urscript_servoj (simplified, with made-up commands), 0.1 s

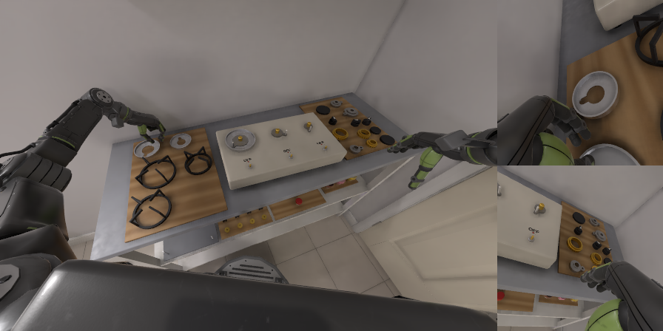R joints 31 98 -26 127 77 -59 40, 398 -373 190, 0 1 -100, 100 0 0, 96, tips 15 -12 123, 21 106 124, 4 106 125, -13 107 122, -28 104 102. L joints 62 53 -53 50 95 -71 -58, 563 451 43, -7 6 -100, -70 70 9, 17, tips 15 -31 124, 24 -63 126, 6 -63 126, -10 -40 66, -21 -39 59. Torso joints 434. Base. Camera 96 7 544, 59 6 -80, 10 -99 0
right: servoj([0.5492, 1.7160, -0.4615, 2.2242, 1.3364, -1.0382, 0.6932])
right: rq_move(0)
right: set_thumb([0.015, -0.012, 0.123])
right: set_index([0.021, 0.106, 0.124])
right: set_middle([0.004, 0.106, 0.125])
right: set_ring([-0.013, 0.107, 0.122])
right: set_little([-0.028, 0.104, 0.102])
left: servoj([1.0766, 0.9267, -0.9209, 0.8727, 1.6665, -1.2478, -1.0103])
left: rq_move(209)
left: set_thumb([0.015, -0.031, 0.124])
left: set_index([0.024, -0.063, 0.126])
left: set_middle([0.006, -0.063, 0.126])
left: set_ring([-0.010, -0.040, 0.066])
left: set_little([-0.021, -0.039, 0.059])
set_torso([0.434])
set_base([0.000, 0.000, 0.0000])

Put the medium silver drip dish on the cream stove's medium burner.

right: servoj([0.5498, 1.7192, -0.4632, 2.2256, 1.3376, -1.0356, 0.6938])
left: servoj([1.0500, 0.9049, -0.9147, 0.8377, 1.6661, -1.2196, -1.0423])
left: rq_move(226)
left: set_thumb([0.015, -0.036, 0.124])
left: set_index([0.024, -0.057, 0.126])
left: set_middle([0.006, -0.058, 0.126])
left: set_little([-0.021, -0.040, 0.059])
set_base([0.000, 0.000, -0.0001])
